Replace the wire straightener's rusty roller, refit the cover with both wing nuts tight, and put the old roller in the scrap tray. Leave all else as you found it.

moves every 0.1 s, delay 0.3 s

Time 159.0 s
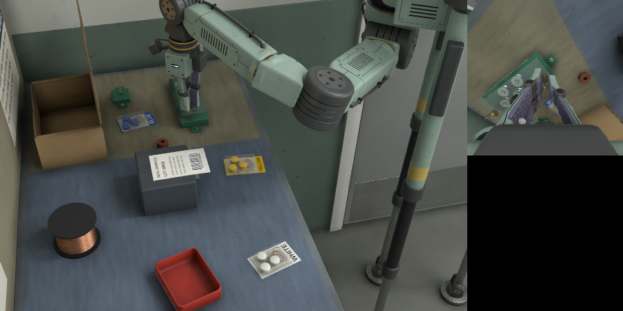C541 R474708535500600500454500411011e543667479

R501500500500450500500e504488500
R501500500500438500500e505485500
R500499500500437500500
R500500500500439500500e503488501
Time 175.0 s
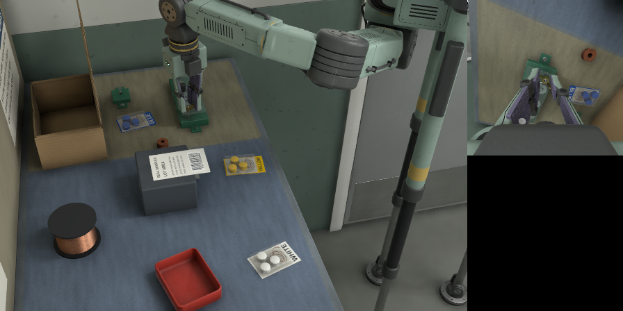C541 R475708535500600500415500447013e548647482

R500500500500525500500e498505499
R500500501500549500500
R500500501500562500500e496517495
R500500501501563500500
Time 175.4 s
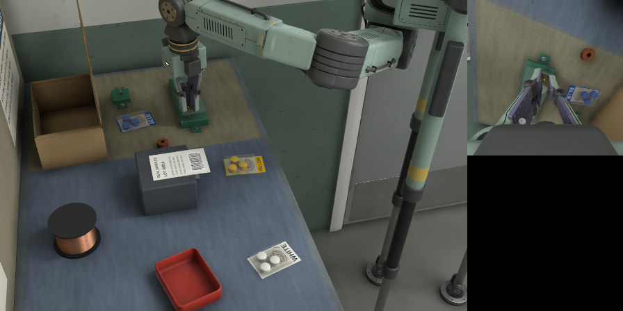C541 R474708535500600500414500448011e548647482

R501500501501562499500e496517496
R501500501500562499500
R501500501500562499500e496515498
R501500500500562499500
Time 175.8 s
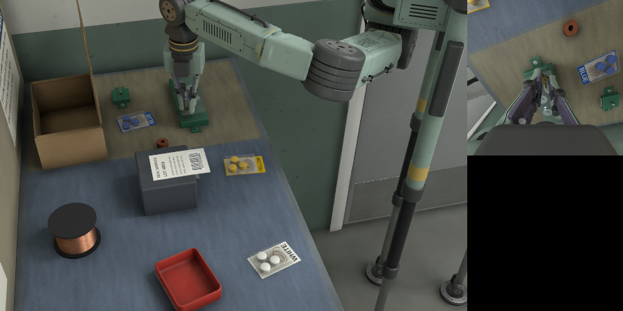C541 R474708535500600500409500542011e546655480

R501500500500563499500e497514498
R501500500500562499500
R501500500500562500500e497512499
R501500500500563500500e501498500
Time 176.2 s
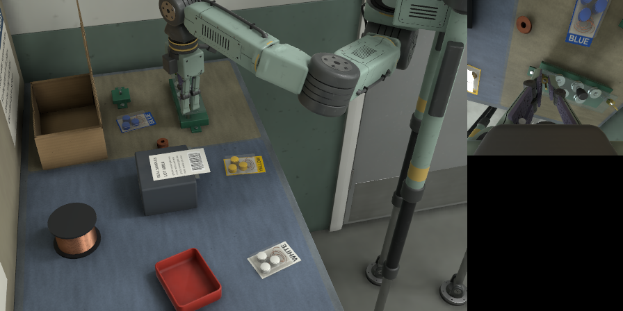C541 R474708535500600500475500597011e544661479

R501500499500562500500e502494500
R501500499500562499500
R501500499500562499500e499503500
R501500499500562500500e502495500
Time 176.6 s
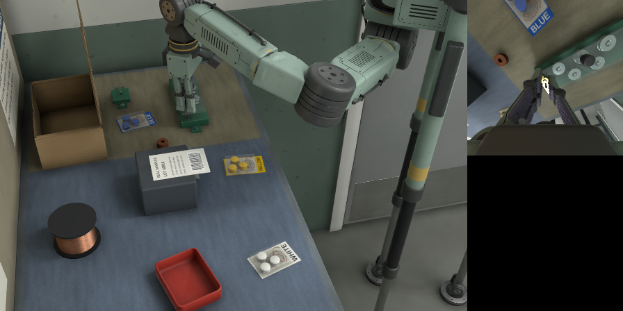C541 R474709535500600500550500586011e544662479

R501500499500563500500e501498500
R500500499500562500500e500504499
R500500499500563500500e502495500
R500500499500562500500e501497500
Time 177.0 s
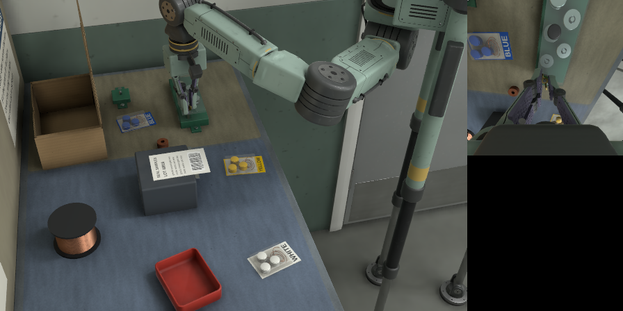C541 R475709535500600500599500516010e544663479

R500500499500563500500e500504499
R500500499500562500500e498506500
R500500499501562500500e502495500
R500500500501563499500
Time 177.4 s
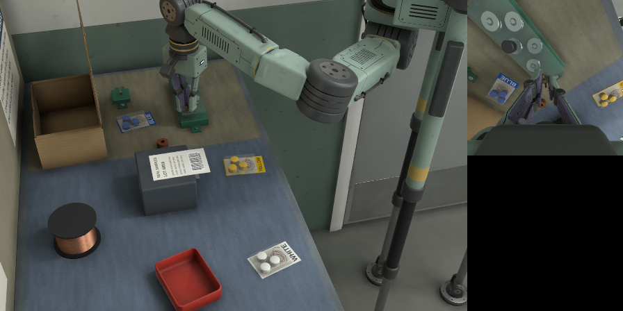C541 R475709535500600500567500426010e544663479

R500500500500563499500e498506500
R500500500500558500500
R500500500500537500500
R500500500500516500500
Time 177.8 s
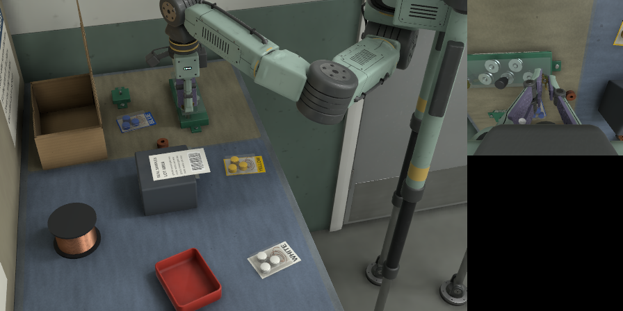C541 R475709535500600500496500400010e544664479

Re501496500
hold
hold
R500500500500478500533
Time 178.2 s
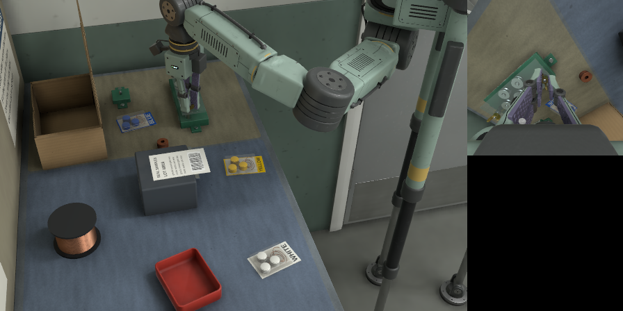C541 R475709535500600500453500412010e543666479

R500500500500456500500e502493500
R500500500500445500500
R501500500500445500500e504488500
R501500500500444500500
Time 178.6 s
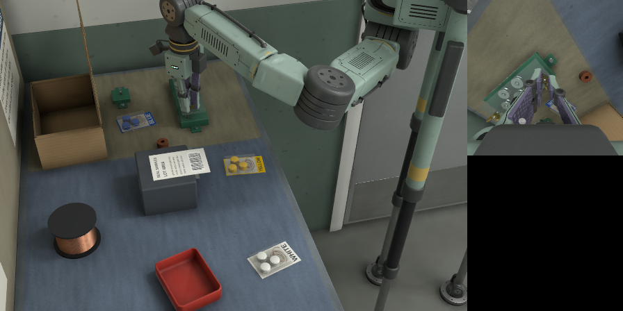C541 R475709535500600500471500404013e544664479

R500499500500445500500e504487501
R500500500500444500500e504485502
R500500500500444500500
R500500500500444500500e504486502
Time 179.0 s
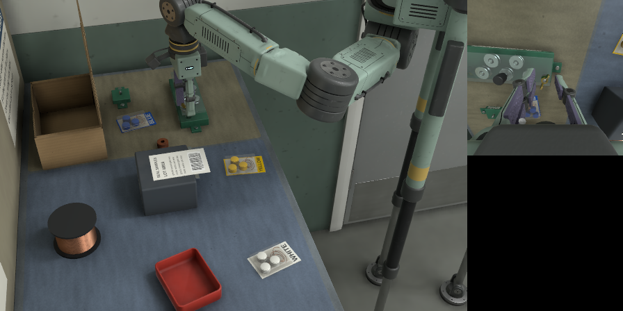C541 R475709535500600500547500412044e545660479

R500500500500445500500
R500500500499444500500e505483503
R500500501499446500500
R500499501500445501500e501496501
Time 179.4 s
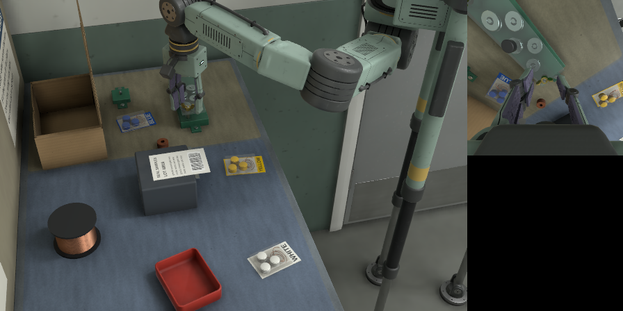C541 R475709535500600500596500472044e546654480

R500500501500447501463
R500500500500464500500
R500500500500482500500
hold
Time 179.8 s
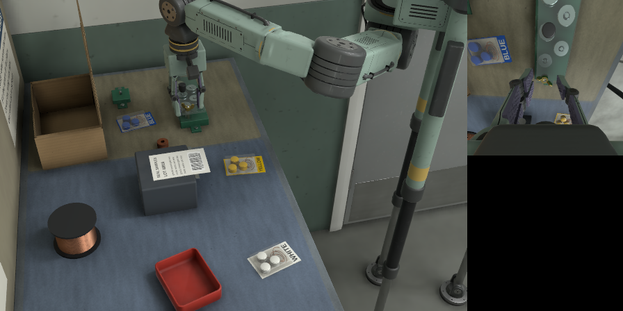C541 R475709535500600500588500547044e547651481

R500500500500499500500
R500500500
hold
hold
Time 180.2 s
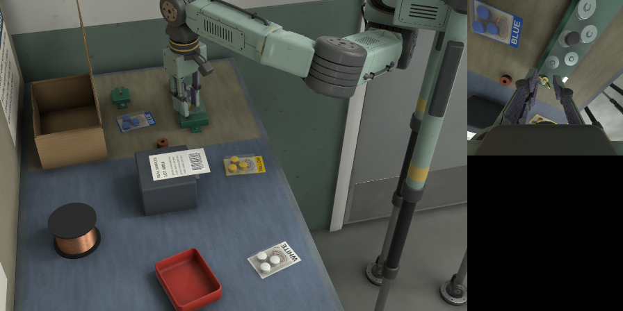C541 R475709535500600500574500567021e547650481

hold
R501500500500511500495
R501500499500521500500
R501500499500525500500
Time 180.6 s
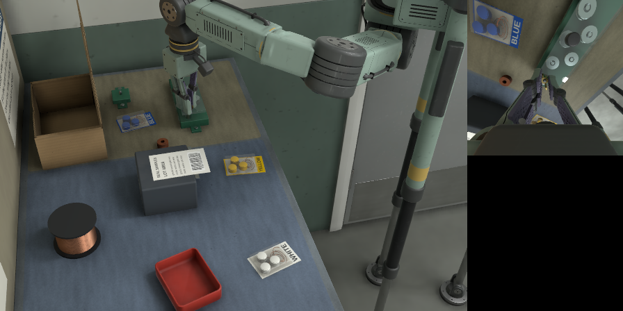C541 R475709535500600500574500567011e547650481

R500500499500524500500e498506499
R500500499500524500500
R500500499500524500500
R500500499500524500500
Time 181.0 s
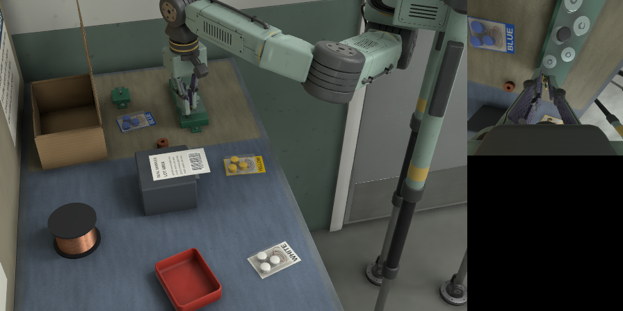C541 R475709535500600500589500545010e546654480

R500500499500524500500e499505499
R500500499500524500500
R500500499500524500500
R500500499500524500500e499505499
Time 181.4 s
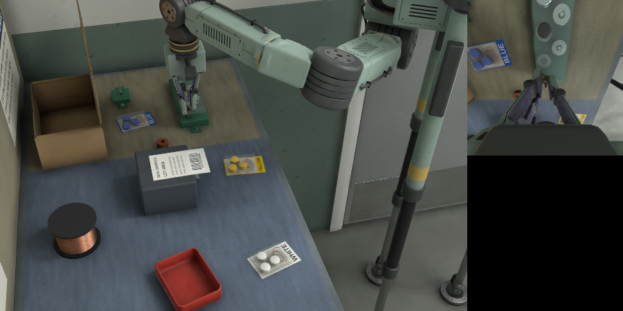C541 R475709535500600500600500510010e546656480

R500500500500524500500
R500500500500519501500
R500500500500513501500
R501500500500510501500
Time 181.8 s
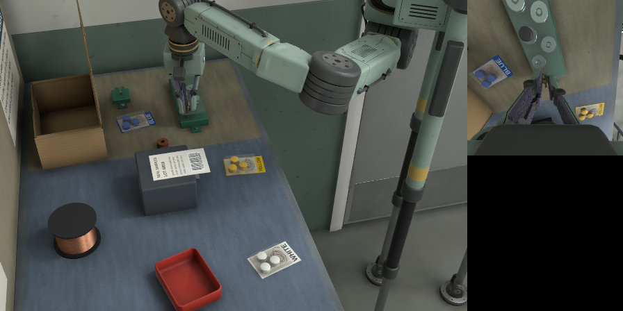C541 R475709535501600500598499482010e545658480

R501500500500510500500
R501500500500510500500
R501500500500510500500
R501500500500510501500e502499499
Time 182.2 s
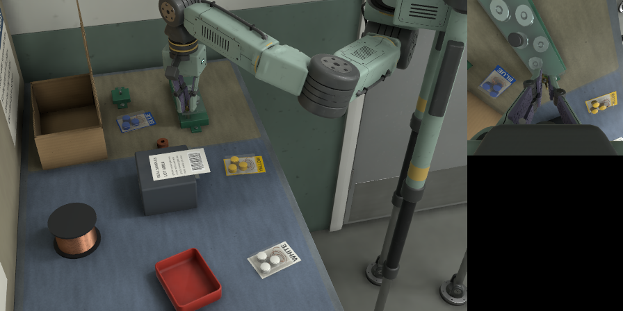C541 R475709535500600500593500464011e545660479

R501500500500510501500
R500500500500500500500
hold
hold
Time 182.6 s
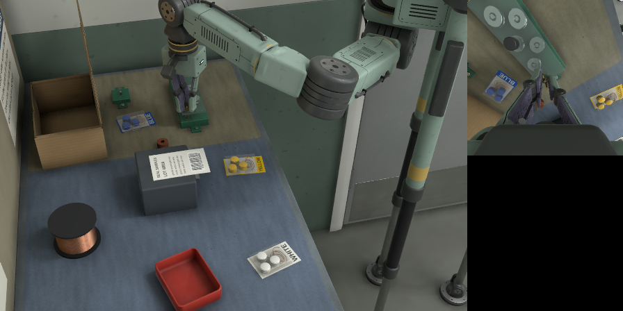C541 R474709535500600500589500455011e545660479

hold
hold
R500500500500501500523
hold
hold
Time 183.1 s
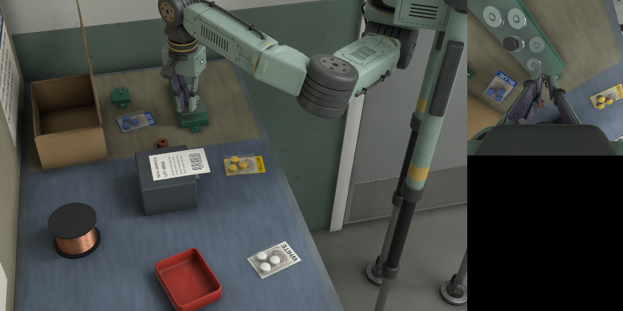C541 R475709535501600500590499457011e544660480

R500500500501500501500
hold
hold
R500499500
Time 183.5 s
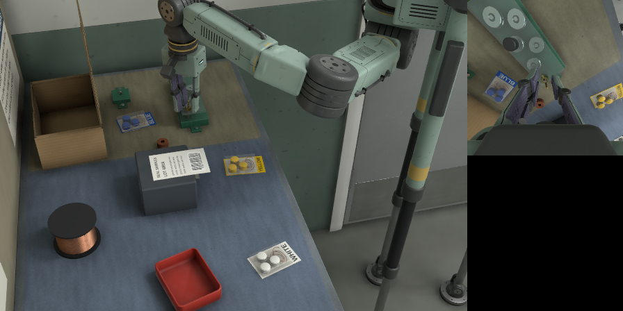C541 R475709535500600500590500457034e544660480

R499488499499502501500
R498473497499504502510
R492472488496514508500
R485485477493526516500e519499489
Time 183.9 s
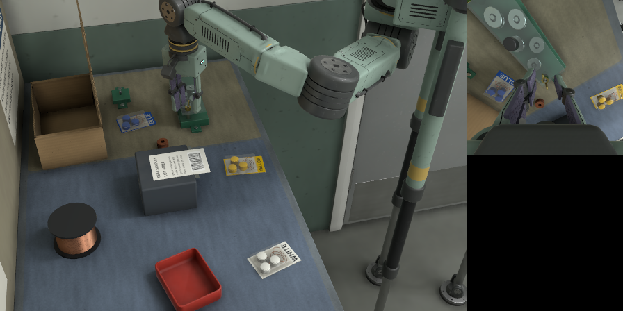C541 R474707535500600500590500456034e545659480

R480495470489535520500e526505484
R478497468485537521500e529508483
R478502469482535520500e528512484
R480508471481532519500e530515484
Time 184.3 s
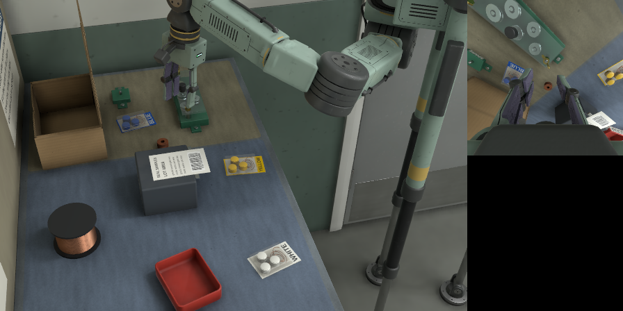C541 R468699525476597493565510425044e551658476

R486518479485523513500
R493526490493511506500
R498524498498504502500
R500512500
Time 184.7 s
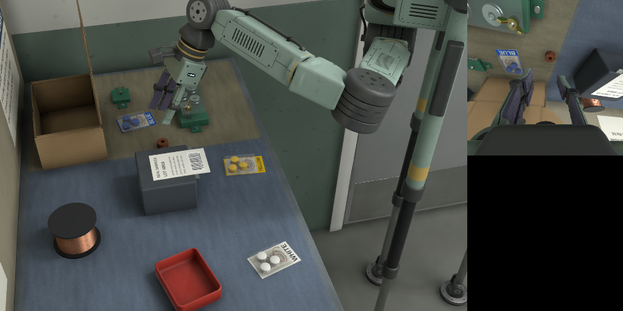C541 R461702515452587486532502405044e562664470

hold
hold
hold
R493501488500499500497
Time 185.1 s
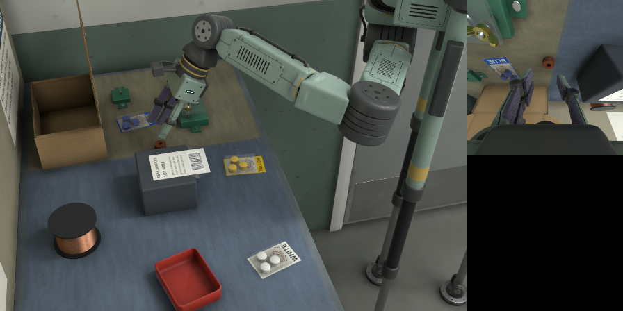C541 R461708515450586486528501404044e563668469

R487504478499499500497
R487513478
R491520486
R496520494e501507499
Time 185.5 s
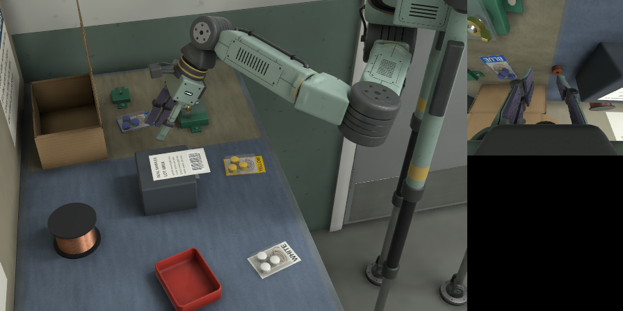C541 R458709510451586485529500404041e563668469

R500515498
R501508500
hold
hold
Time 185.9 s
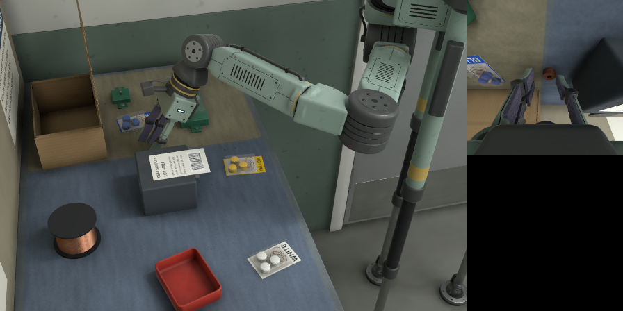C541 R456717507451586485529500404041e563672469

R500500500500500500478
hold
hold
hold
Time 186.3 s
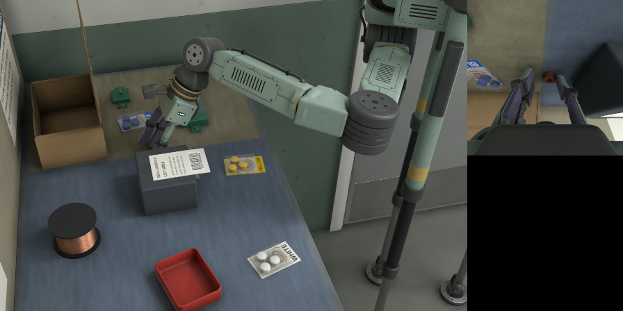C541 R456717507450585485529500404037e563672469

hold
hold
hold
hold
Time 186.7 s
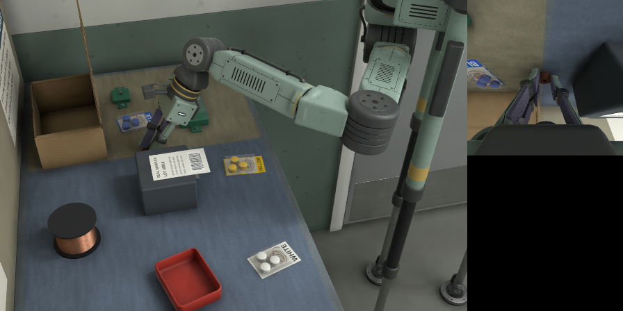C541 R456717507450586485529500404019e563672469

hold
hold
hold
R499500500500500500517
hold
R500500500
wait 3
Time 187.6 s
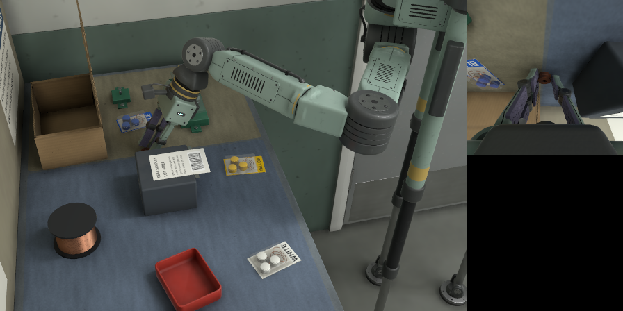C541 R456717507451586485529500404032e563672469

R498500500
R495500499
R493501498
R492501498
R493500499
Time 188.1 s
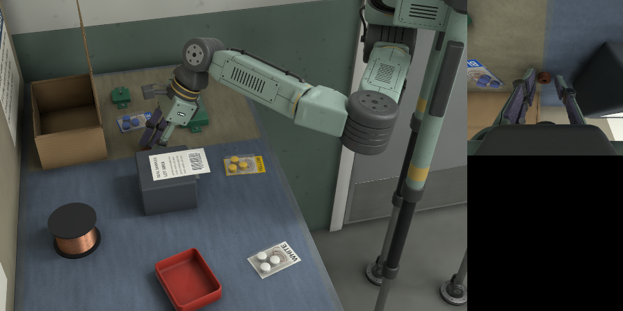C541 R456717507450586485529500404036e563672469

hold
hold
hold
R500500500500500500483
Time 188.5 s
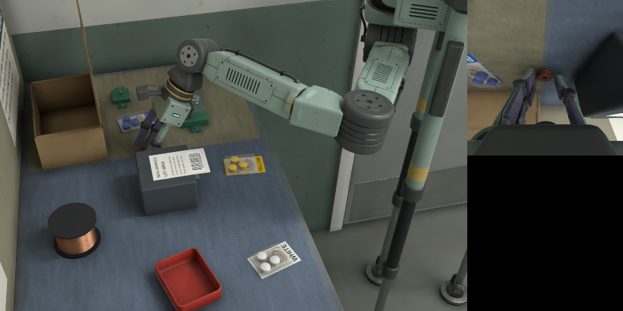C541 R453717506451586485529500404036e561673470

hold
hold
hold
hold
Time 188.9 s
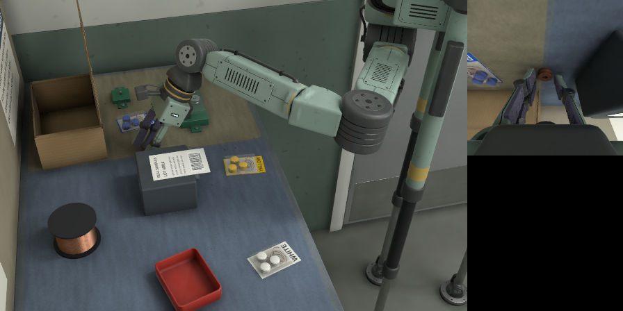C541 R453717506451586485529500404026e561673470

hold
R500500500500500500492
hold
hold
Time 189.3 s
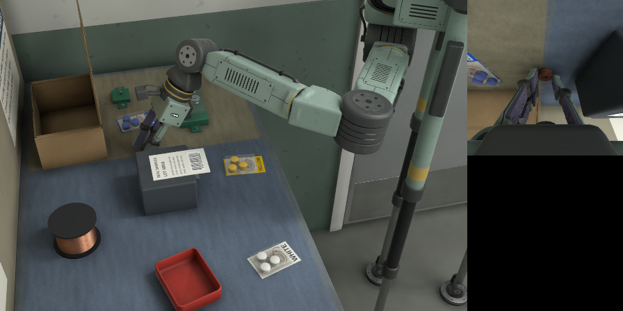C541 R453717506451586485529500404025e561673470

hold
hold
R500484500
R500466500
R501448497
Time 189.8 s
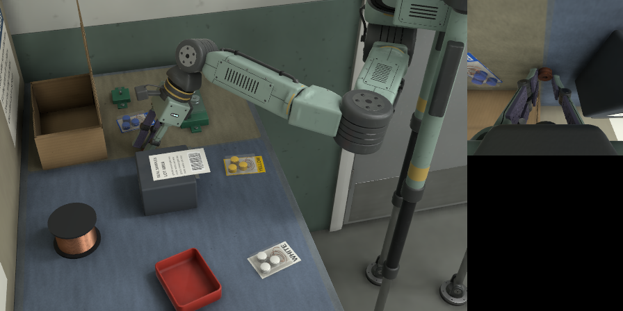C541 R453717506451586485529500404025e561673470

R503444491500499500500e503470504
R508455472500495499500
R513475453501491499500
R516491440501488499500
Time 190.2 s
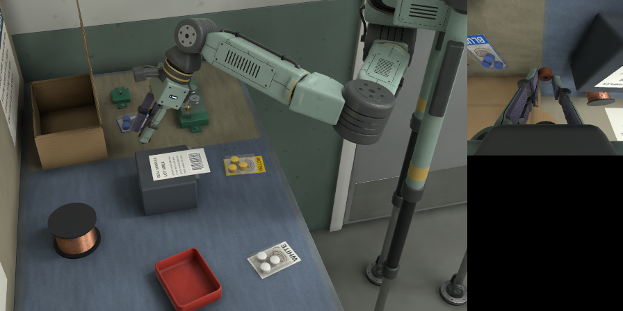C541 R453699504451586485530500404025e561664471

R518498437500488499500e525501493
R519500437500488499500e526499494
R519500436500488499500e523500495
R518500436500487500500e520502496
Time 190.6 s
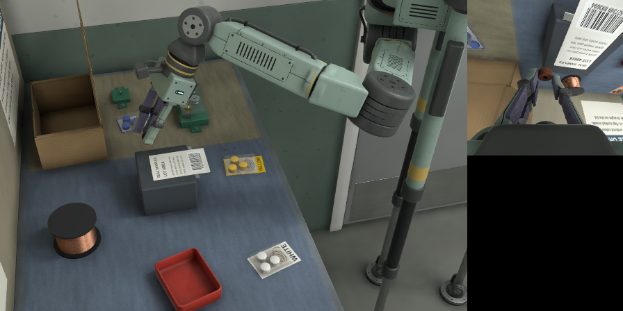C541 R459693483455587479543500410025e570662468

R517500437499487500500e516502497
R518500438499488500500e514501498
R518500437499488500500e512502498
R518500436499488501500e509503498
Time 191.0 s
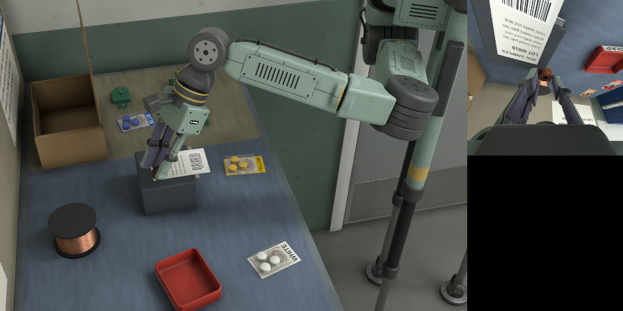C541 R468693453460587470560500420025e579663467

R518500437499488501500e506502499
R517506441498488501500e503505499
R515513446498489501500e502507499
R510522464499493501500e503511498
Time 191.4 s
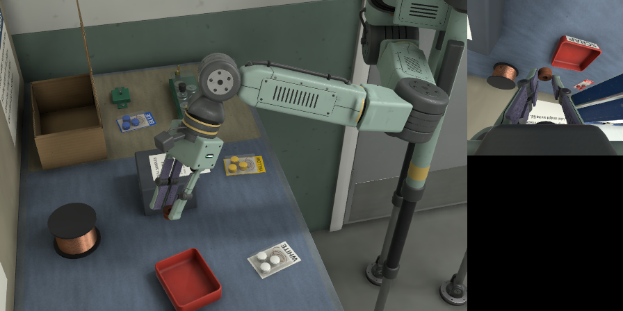C541 R475693430465587465571500430025e583663466

R505527484e505512498
R500520497e502511498
Re499504499
hold
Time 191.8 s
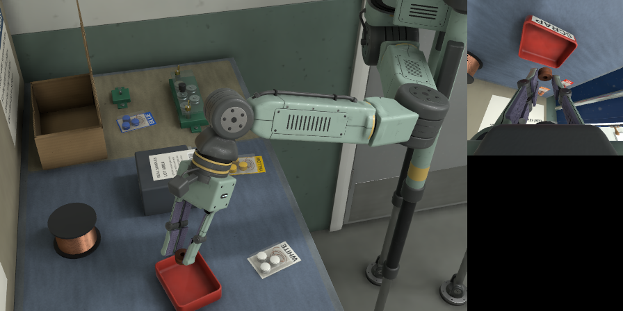C541 R480702414468586460578500438025e584667465

R500500501
R500502501
R501512500
R501522500
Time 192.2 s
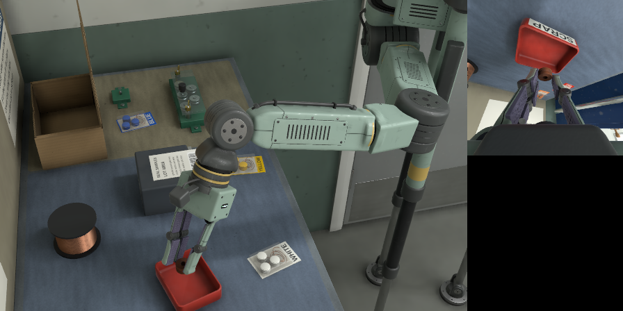C541 R479703414468586460578500438025e584668465

R500529500
R500528500
R500520500
R500514500
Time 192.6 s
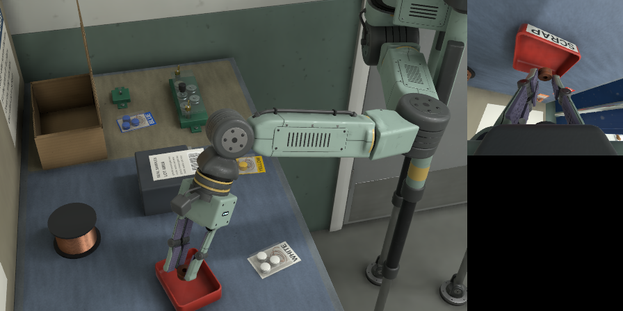C541 R480710414468586460578500438025e585673464

R500506500
R500503500500500499500
hold
hold
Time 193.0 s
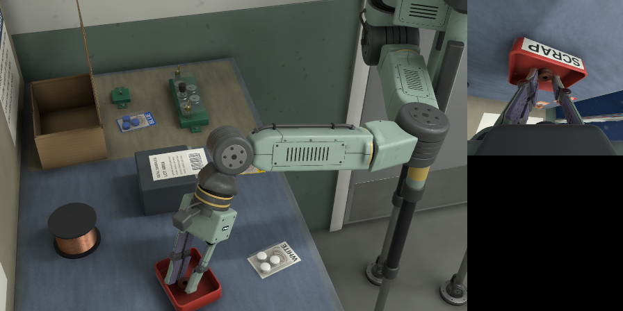C541 R480716414468586460578500438025e585676464

R500500500500500500510
R500500500500500500509
hold
hold
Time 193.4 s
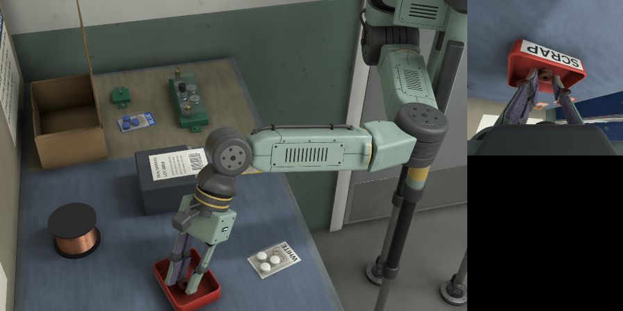C541 R480716414468586460578500438026e585676464

R500498500
R500487500e501489501
R501474502500500500526
R505460506
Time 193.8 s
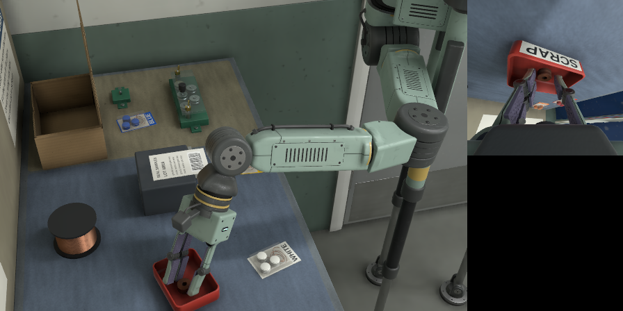C541 R480716414468586460578500438034e585676464

R509453511
R514451517
R516455520e513476503
R514465517e513478504
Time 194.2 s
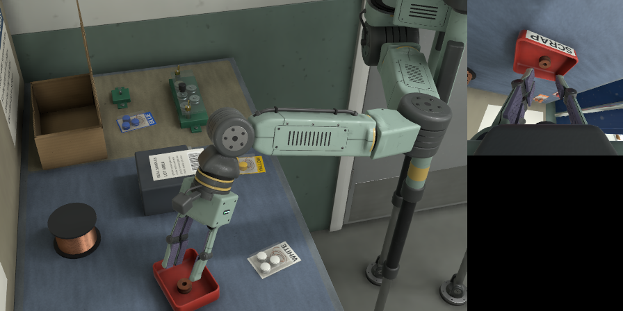C541 R482699418468586460578500438051e586668465

R510474513e508484503
R505487506
R501496502
hold
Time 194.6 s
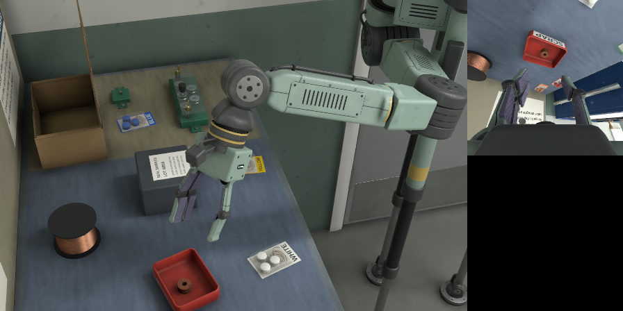C541 R487686424468586459578500438060e591660466

R500500500
hold
hold
hold
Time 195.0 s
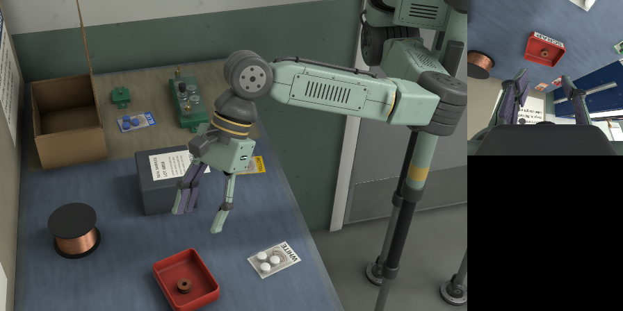C541 R487685424468586460578500438060e591660466

hold
hold
hold
hold
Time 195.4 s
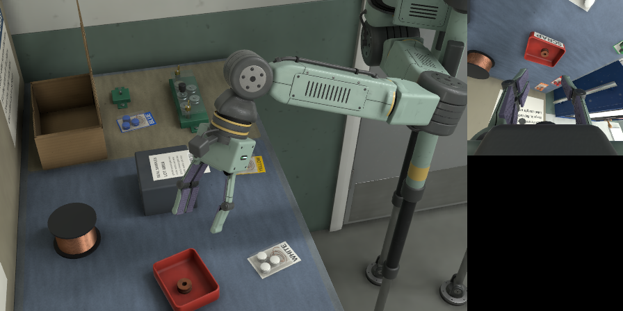C541 R487685424468586460578500438060e591660466

hold
hold
hold
hold
